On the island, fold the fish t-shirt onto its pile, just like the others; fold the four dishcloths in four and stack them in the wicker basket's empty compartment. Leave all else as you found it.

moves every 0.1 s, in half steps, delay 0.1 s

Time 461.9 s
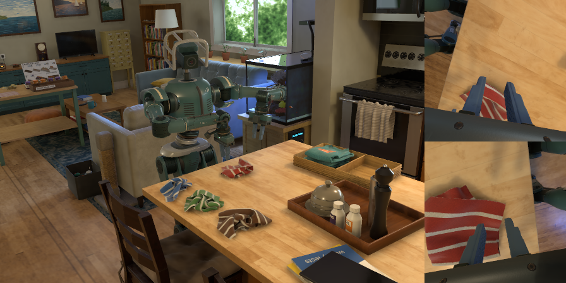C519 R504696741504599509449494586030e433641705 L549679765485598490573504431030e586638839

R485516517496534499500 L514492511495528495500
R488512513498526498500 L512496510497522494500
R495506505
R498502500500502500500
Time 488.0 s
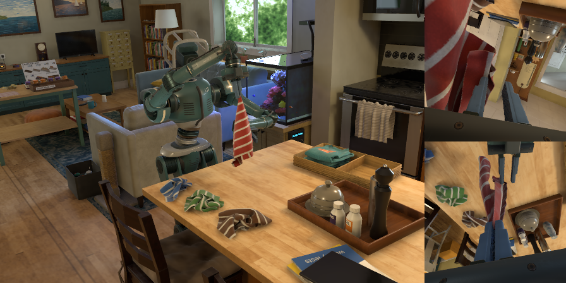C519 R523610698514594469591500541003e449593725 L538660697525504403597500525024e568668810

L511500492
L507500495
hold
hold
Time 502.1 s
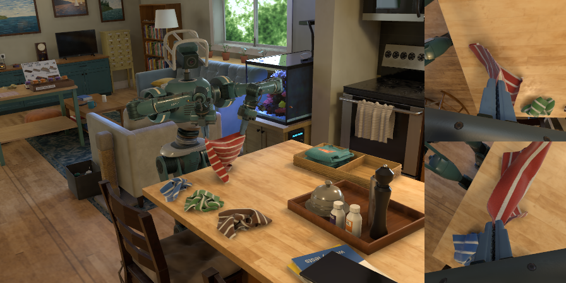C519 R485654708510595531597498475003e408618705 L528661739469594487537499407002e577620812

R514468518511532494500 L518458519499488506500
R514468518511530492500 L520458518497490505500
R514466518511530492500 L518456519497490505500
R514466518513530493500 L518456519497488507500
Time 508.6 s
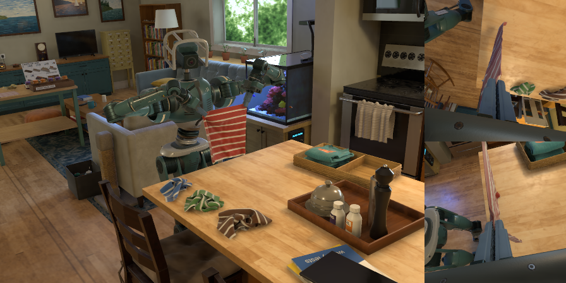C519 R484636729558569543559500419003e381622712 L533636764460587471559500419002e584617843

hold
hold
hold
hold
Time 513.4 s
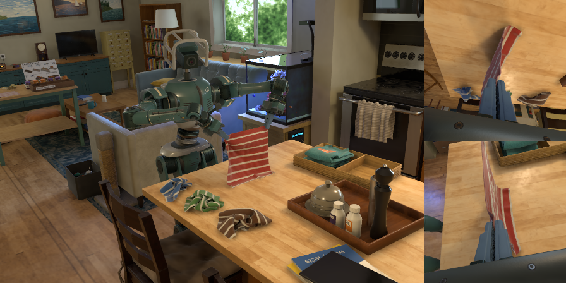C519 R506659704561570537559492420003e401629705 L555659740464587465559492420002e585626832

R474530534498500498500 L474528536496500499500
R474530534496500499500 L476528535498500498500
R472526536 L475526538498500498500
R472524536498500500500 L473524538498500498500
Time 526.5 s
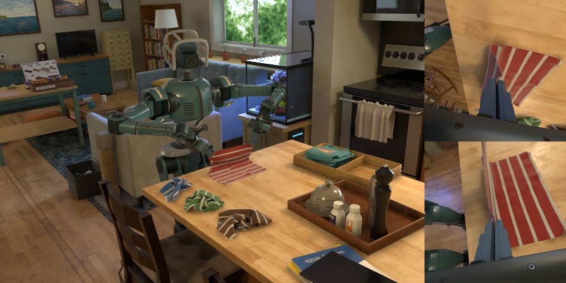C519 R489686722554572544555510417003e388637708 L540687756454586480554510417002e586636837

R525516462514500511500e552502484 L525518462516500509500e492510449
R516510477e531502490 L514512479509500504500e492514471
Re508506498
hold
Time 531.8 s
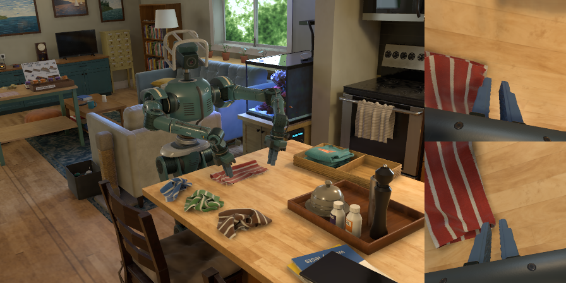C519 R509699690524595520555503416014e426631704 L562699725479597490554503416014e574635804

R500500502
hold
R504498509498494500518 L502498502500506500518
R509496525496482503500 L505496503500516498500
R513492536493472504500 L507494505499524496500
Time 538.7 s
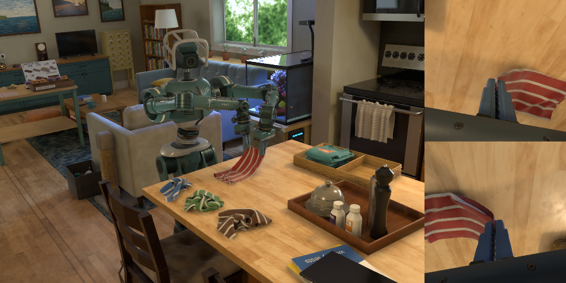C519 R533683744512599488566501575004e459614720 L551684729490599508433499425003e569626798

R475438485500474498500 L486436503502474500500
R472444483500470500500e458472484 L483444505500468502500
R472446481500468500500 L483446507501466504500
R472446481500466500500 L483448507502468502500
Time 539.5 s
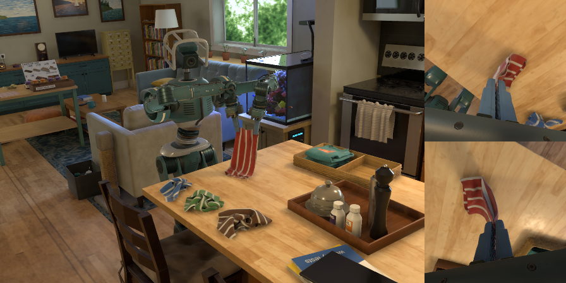C519 R521658736518598496524500597004e440606713 L543658731485599503476499403003e568614802

R470448481500468500500 L483446505500466502500
R472448481498468500500e467486496 L483448507501468504500
R483454485500468500500e477488498 L483454509501470504500
R492462489500470500500 L486462511500470502500
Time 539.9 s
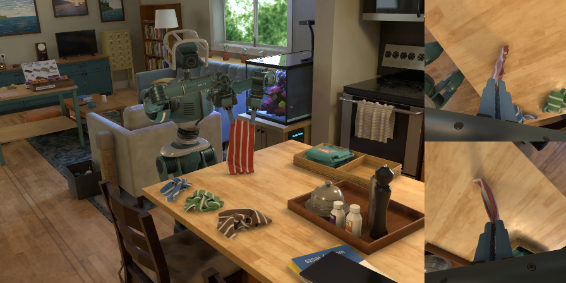C519 R515647733519598500499500600004e434604712 L539647733483598499500499400003e568608804

R494466489500470500500 L490466512500470502500
R496466491500472498500 L488466513500472502500
R496466491500472500500 L488464513500472502500
R494464489500472500500 L488462511500472502500e495472517
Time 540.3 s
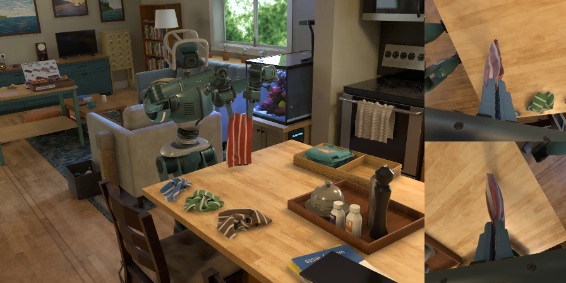C519 R514639730519598504477500597004e433603712 L536639736482598495522500403003e568604807

R496464491500470500500 L488464513500472502500
R494464491500470500500 L488466513500472500500
R494466491500472500500 L488466511500472502500
R494466489500472498500 L488464511498472502500
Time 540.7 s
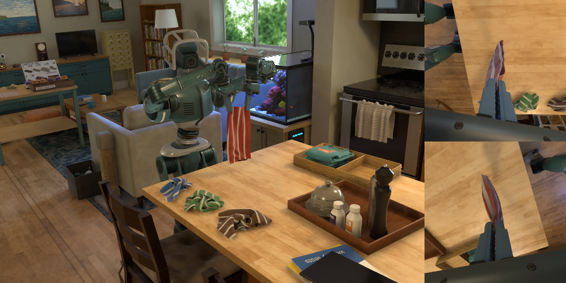C519 R513631728518598508456500590004e433602712 L534631738483598492543500410003e567598810

R494466489500472498500 L488464513498472502500
R494468491502474500500e504488507 L490466512500474502500
R497482494500484500500 L493480507500484500500
R500494498 L498494500500494500500
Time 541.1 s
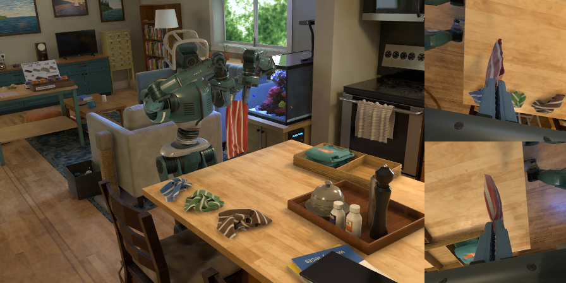C519 R512624726517598512441500581004e434601713 L531624741484598488559500419003e566594813

hold
hold
hold
hold
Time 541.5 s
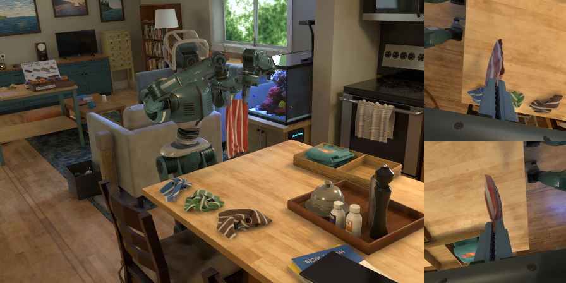C519 R512624726517598512441501581004e434600714 L532624741484598488559500419003e566594813

hold
hold
hold
hold
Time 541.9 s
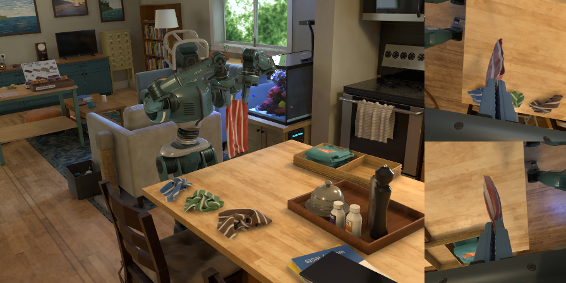C519 R512624726517598512441501581004e434600714 L532624741484598488559500419003e566594813

hold
hold
hold
hold
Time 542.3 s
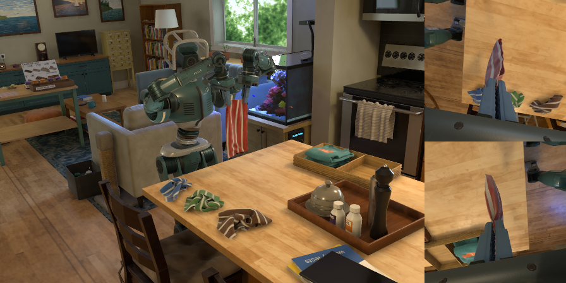C519 R512624726517598512441501581004e434600714 L532624741484598488559500419003e566594813

hold
hold
hold
hold
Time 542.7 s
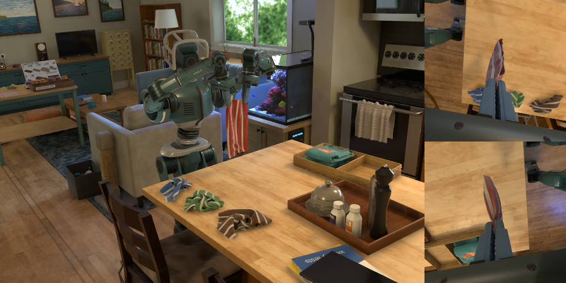C519 R512624726517598512441501581004e434600714 L532624741484598488559500419003e566594813

hold
hold
hold
hold
B499501499
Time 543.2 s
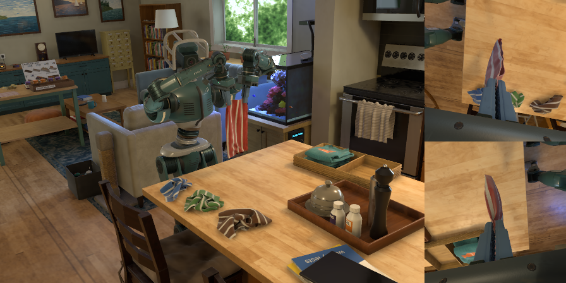C519 R512624726517598512441501581004e434600714 L532624741484598488559500419003e566594813

B498504497
B497506495
L500500502 B496508493
B495510491
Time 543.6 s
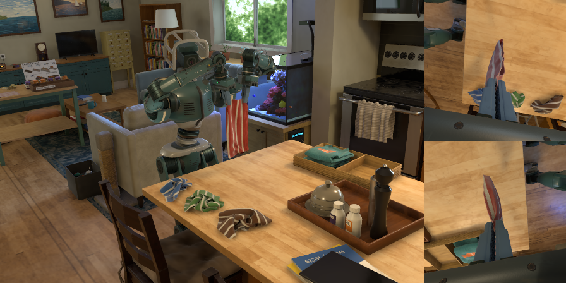C519 R512624727517598511442501581004e434600716 L532624742484598488558500419003e567594814

B494513489
B493515488
B492517486
B491519484
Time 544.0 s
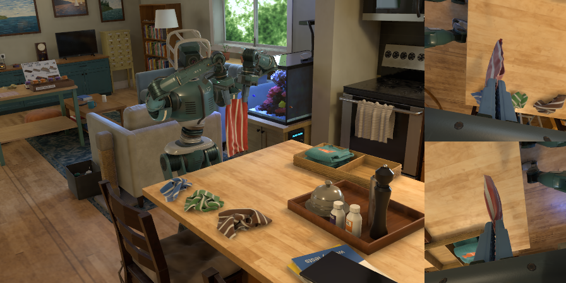C519 R511624731518598511445501583004e433600723 L532625745483598489555500417003e570594816

B489521482
B488523481
B488525480
B488527478
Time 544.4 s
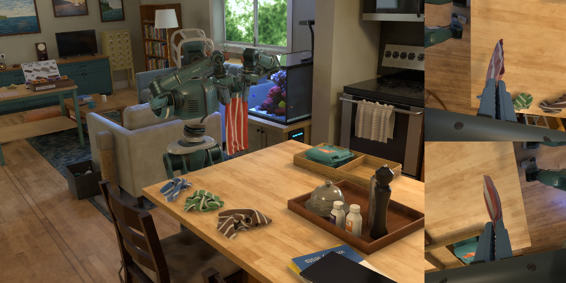C519 R511624738518598510450501586004e433600735 L532624750483598490550500414003e575594819

B487528476
B486530475
B485531474
B484533472
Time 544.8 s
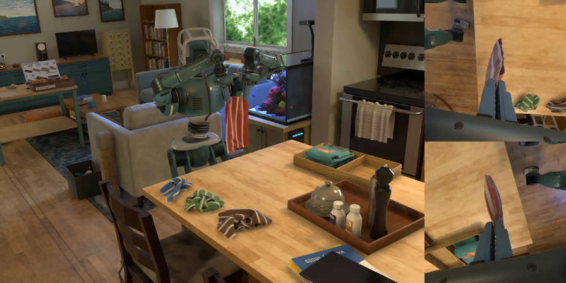C519 R512624746519598508456501590004e433601749 L534625757482598491544500410003e582594822

B484534471
B483536471
B483537470
B483537469
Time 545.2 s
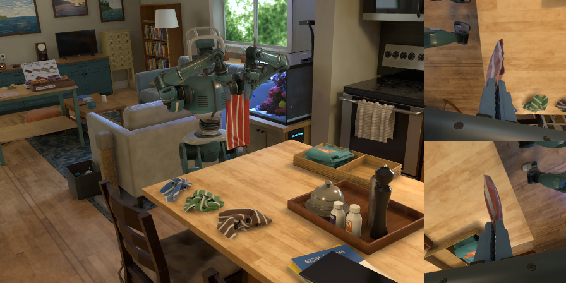C519 R513624756520598507464501593004e435601766 L536625765481598493536500407003e590594826

B482538468
B482539468
B482539467
B481539467
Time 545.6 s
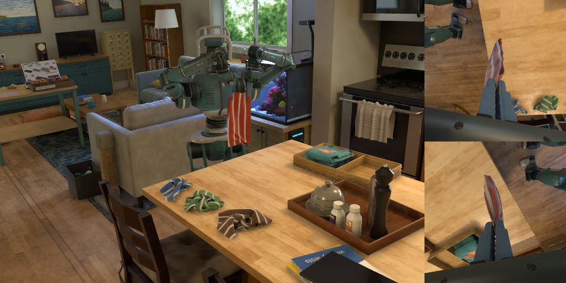C519 R516624766520598505474501596004e439601785 L540624773481598495526500403003e599594828

B481540467
B481540467
B482540466
B482540467
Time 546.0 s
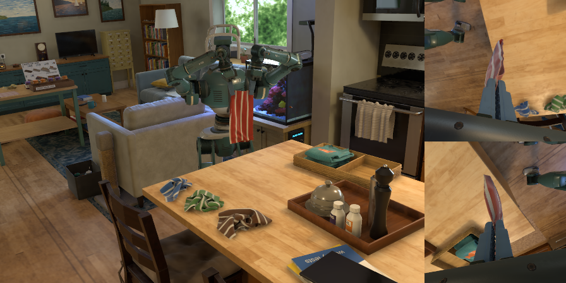C519 R520624778520598503484501599004e446601804 L544624782480598497516500401003e609594830

B482540467
B482539467
B482539467
B482538469
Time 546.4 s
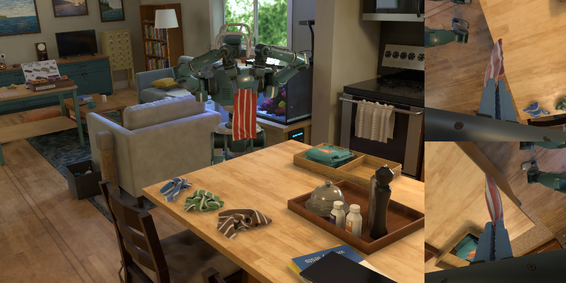C519 R524624788521598500494501600004e454601821 L549625789480598499506500400003e619594831

B482537470
B483536470
B483535470
B484534471
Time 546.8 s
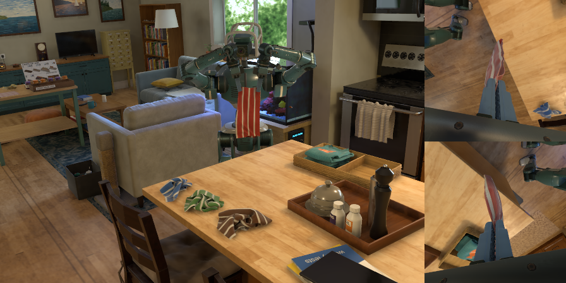C519 R530624797521598498504501600004e462601837 L555624796480598501496500400003e628594831

B484533472
B485532474
B486530475
B487528476
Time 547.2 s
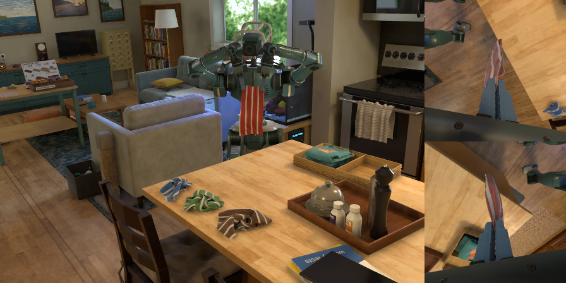C519 R536624804520598497512501599004e471601850 L560624802480598502488500401003e636594830

R500500498502500500500 B487526478
B488525480
B489523481
B490521482
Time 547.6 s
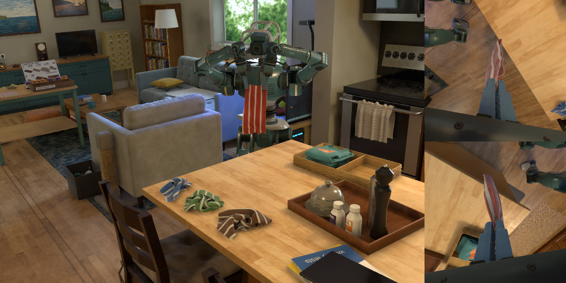C519 R540624810520598496519500598004e479601859 L565624806480598504481500402003e642594829

R498502500 B491519484
B492517486
B493515488
B494512490
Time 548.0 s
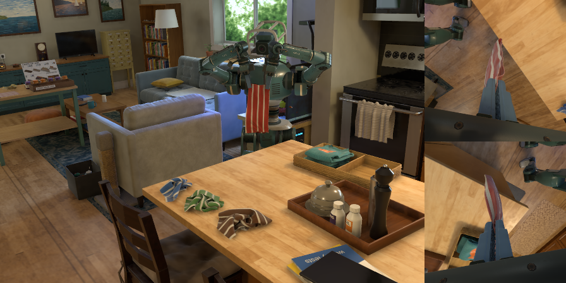C519 R544624814520598495523500597004e485601865 L568625808480598505477500403003e646594828

B495510491
B496508493
B497506495
B498503497
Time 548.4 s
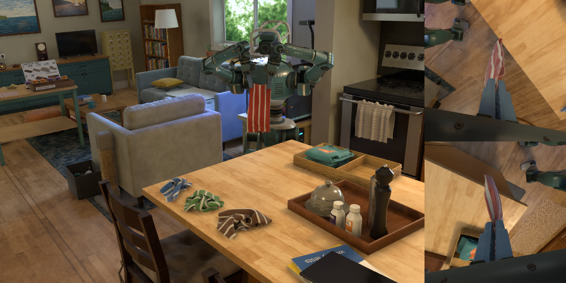C519 R546624816520598495526500597004e488601868 L570625810480598505474500403003e648594828

hold
B499502499
B499506496
B498510493
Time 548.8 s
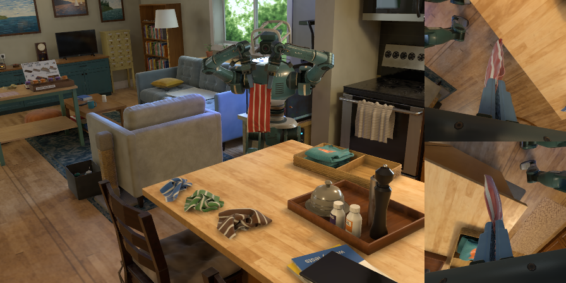C519 R546625816520598495526500596004e489601869 L570625810481598505474500404003e649594828

B497514490
B496518488
B495521486
B494524484
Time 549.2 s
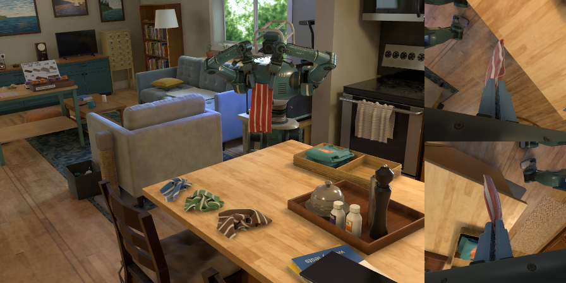C519 R550624817520598494529500596004e495601872 L573625810481598506470500404003e653594825

B494526481
B493529479
B493532478
B493534477
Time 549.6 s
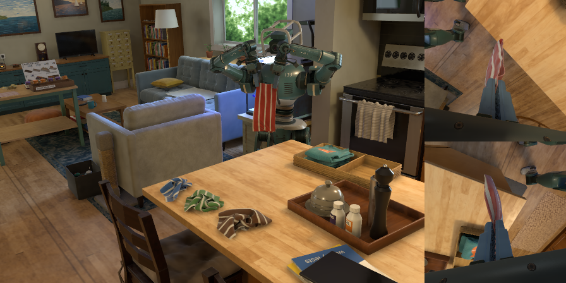C519 R556625819519598493535500594004e505601877 L579625810481598507465500406003e660594820

B493535476
B492536475
B491537474
B491538473
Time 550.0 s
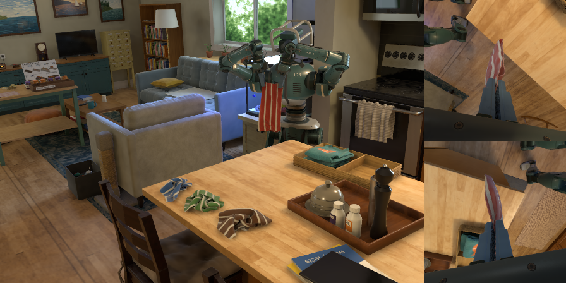C519 R565625820519598491542500591004e518601883 L587625810482598509458500409003e668594813

B492538473
B492538474
B492537475
B492536475
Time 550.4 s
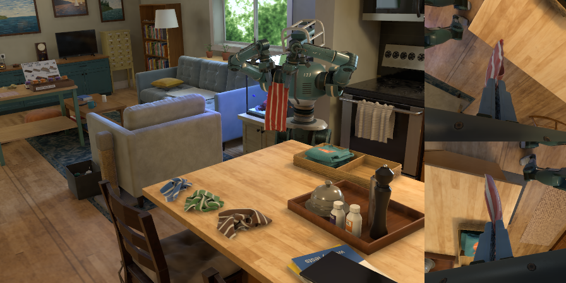C519 R574625821518598490549500587004e532601887 L595625809482598510450500413003e676594806

B493534476
B493532478
B493530479
B494527481
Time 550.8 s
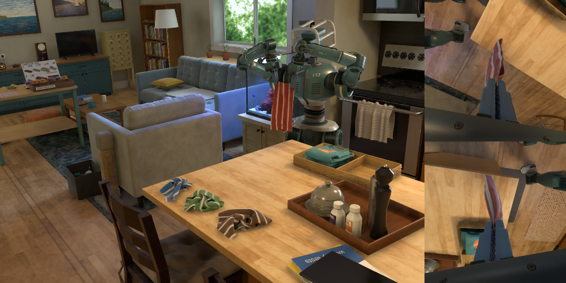C519 R582625821517598489556500583004e545601890 L602625807483598511444500417003e683594799

B495524483
B495521485
B496518487
B497514490
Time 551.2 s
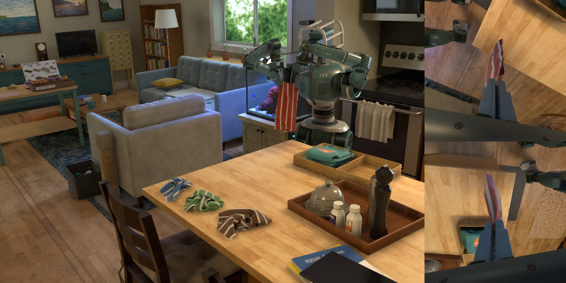C519 R587625821517598488560500580004e553601891 L607625806484598512440500420003e687594794

B497511493
B498507495
hold
B500501499
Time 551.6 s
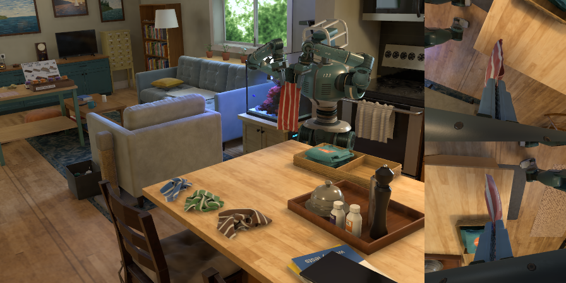C519 R590624820516598487561500579004e556601892 L609624805484598512438500421003e688594792

B500502500
B501505499
B501507499
B501510498
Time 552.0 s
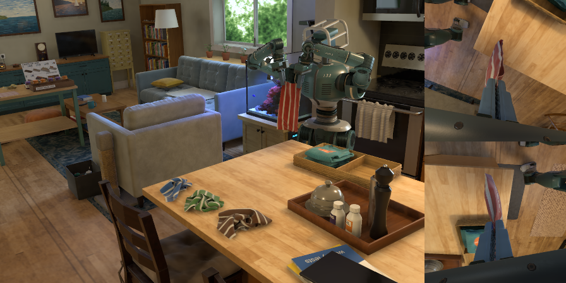C519 R590624820516598487562500579004e557601891 L609624805484598512438500421003e689594790

B502512498
B502513497
B502515497
B503517496
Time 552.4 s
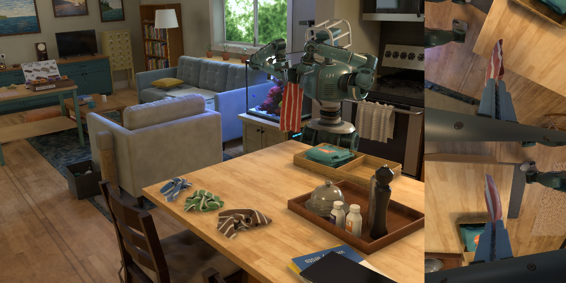C519 R593625816516598487562500578004e561601887 L612625801484598513438500422003e692594786

B503519496
B503521496
B504523495
B504524495
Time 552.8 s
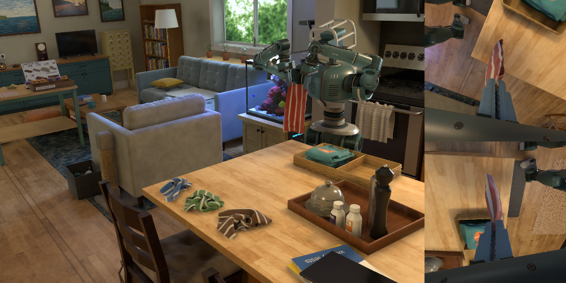C519 R598624811516598487563500578004e567601882 L617625795484598513437500423003e697594779

B504526495
B504527494
B504529493
B505531494
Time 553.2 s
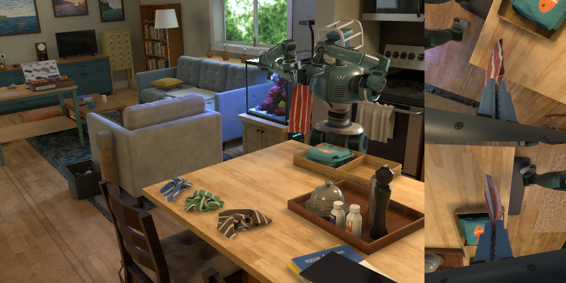C519 R604624803516598487564500576004e575601875 L623625787485598513435500424003e703594769

B505532494
B505533493
B505534492
B506535492
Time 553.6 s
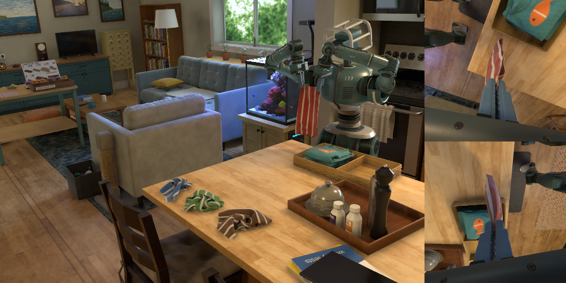C519 R612625794516598486566500575004e585601865 L631625777485598513434500425003e710594758

B506536493
B506537493
B506538492
B506538492
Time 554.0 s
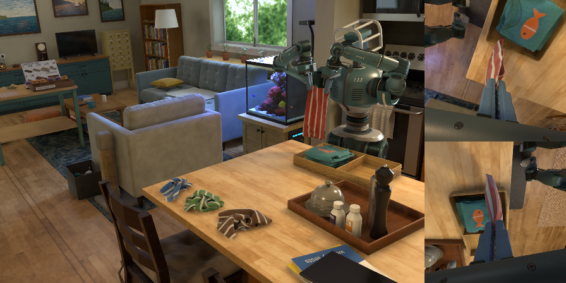C519 R620624783515598486568500574004e595601855 L639625766485598514432500427003e717594744

B506539492
B506539492
B506540491
B506540491
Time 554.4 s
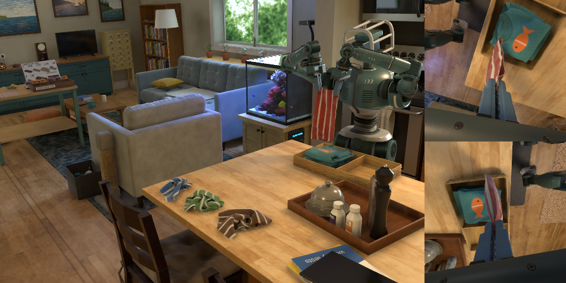C519 R629624771515598486570500572004e605601844 L647625754485598514430500428003e725594730

B506540492
B507539492
B507539492
B506539492
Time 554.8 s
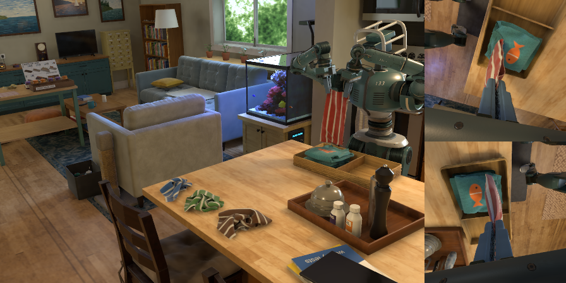C519 R638624758514598485571500570004e616601832 L655624741486598514428500430003e732594715

B506539492
B506538492
B506537492
B506536492
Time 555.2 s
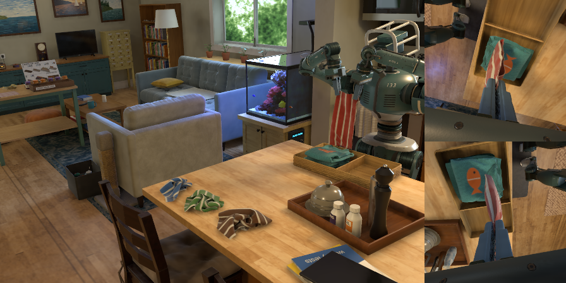C519 R646624746514598485573500568004e626601820 L663625728486598515427500432003e739594701

B505536492
B505535493
B505534493
B505533493
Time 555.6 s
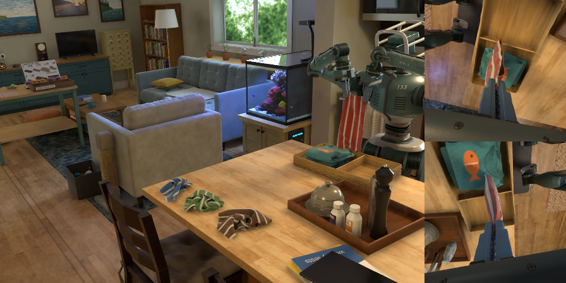C519 R653624735514598485575500566004e634601810 L670624717487598515425500434003e745594687

B505531493
B505530494
B505529494
B504527494
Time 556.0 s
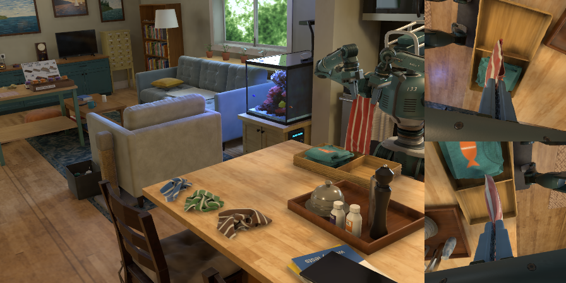C519 R659624725513598484576500565004e642601800 L675625706487598515424500435003e750594676

B504525495
B504524495
B503523495
B503521496
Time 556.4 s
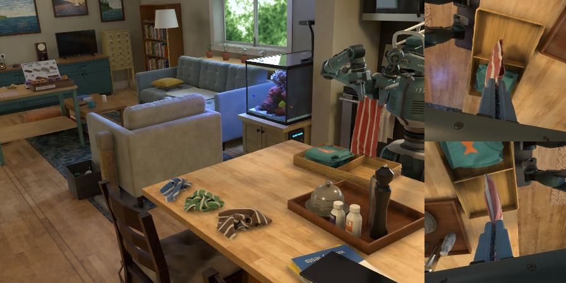C519 R664624717513598484577500564004e648601793 L679625698487598516423500437003e754594666

B503518496
B503516497
B502514497
B502513497
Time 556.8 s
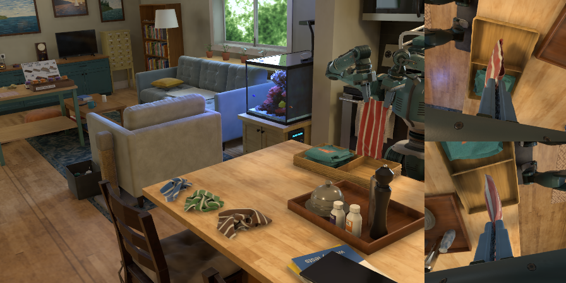C519 R667625711513598484578500563004e651601787 L682625692487598516422500437003e756594660

B501511498
B501509498
B501506499
B501504499
